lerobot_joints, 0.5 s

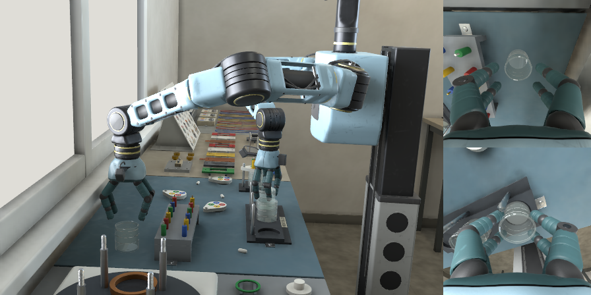R joints 92 14 -117 129 -106 69 45, 242 -16 858, 0 0 -100, -31 -95 0, 39, tips 19 -28 130, 19 28 131, -19 26 130, -19 -26 130. L joints 100 42 -124 71 -73 67 28, 563 317 894, 0 0 -100, 100 8 0, 57, tips 19 37 131, 19 -36 131, -19 -36 131, -19 37 131. Torso joints 714. Base. Camera 227 1422 1313, 10 -97 -22, -99 -11 3
{"right_j1.pos": 91.7, "right_j2.pos": 14.3, "right_j3.pos": -116.7, "right_j4.pos": 128.6, "right_j5.pos": -106.0, "right_j6.pos": 68.7, "right_j7.pos": 44.9, "right_grip.pos": 35, "right_thumb_x.pos": 19.3, "right_thumb_y.pos": -27.5, "right_thumb_z.pos": 130.3, "right_index_x.pos": 18.6, "right_index_y.pos": 28.1, "right_index_z.pos": 130.8, "right_middle_x.pos": -18.6, "right_middle_y.pos": 26.5, "right_middle_z.pos": 130.4, "right_ring_x.pos": -18.6, "right_ring_y.pos": -26.4, "right_ring_z.pos": 130.4, "left_j1.pos": 100.4, "left_j2.pos": 42.0, "left_j3.pos": -124.3, "left_j4.pos": 71.0, "left_j5.pos": -72.9, "left_j6.pos": 67.3, "left_j7.pos": 27.9, "left_grip.pos": 51, "left_thumb_x.pos": 18.6, "left_thumb_y.pos": 36.5, "left_thumb_z.pos": 131.2, "left_index_x.pos": 18.6, "left_index_y.pos": -36.4, "left_index_z.pos": 131.5, "left_middle_x.pos": -18.6, "left_middle_y.pos": -36.4, "left_middle_z.pos": 131.5, "left_ring_x.pos": -18.6, "left_ring_y.pos": 36.6, "left_ring_z.pos": 131.3, "t1.pos": 713.6, "forward.pos": 0.0, "left.pos": 0.0, "turn_left.pos": 0.0}

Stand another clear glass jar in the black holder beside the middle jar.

{"right_j1.pos": 91.4, "right_j2.pos": 14.4, "right_j3.pos": -117.2, "right_j4.pos": 128.3, "right_j5.pos": -106.5, "right_j6.pos": 68.4, "right_j7.pos": 44.8, "right_grip.pos": 22, "right_thumb_x.pos": 18.3, "right_thumb_y.pos": -13.6, "right_thumb_z.pos": 127.3, "right_index_x.pos": 19.6, "right_index_y.pos": 3.1, "right_index_z.pos": 121.8, "right_middle_x.pos": -17.6, "right_middle_y.pos": 5.5, "right_middle_z.pos": 123.5, "right_ring_x.pos": -17.6, "right_ring_y.pos": -5.5, "right_ring_z.pos": 123.5, "left_j1.pos": 100.4, "left_j2.pos": 42.0, "left_j3.pos": -124.3, "left_j4.pos": 71.0, "left_j5.pos": -72.9, "left_j6.pos": 67.3, "left_j7.pos": 27.9, "left_grip.pos": 51, "left_thumb_x.pos": 18.6, "left_thumb_y.pos": 37.1, "left_thumb_z.pos": 131.4, "left_index_x.pos": 18.6, "left_index_y.pos": -36.7, "left_index_z.pos": 131.5, "left_middle_x.pos": -18.6, "left_middle_y.pos": -36.7, "left_middle_z.pos": 131.5, "left_ring_x.pos": -18.6, "left_ring_y.pos": 36.5, "left_ring_z.pos": 131.4, "t1.pos": 713.6, "forward.pos": -0.2, "left.pos": 0.0, "turn_left.pos": 0.0}
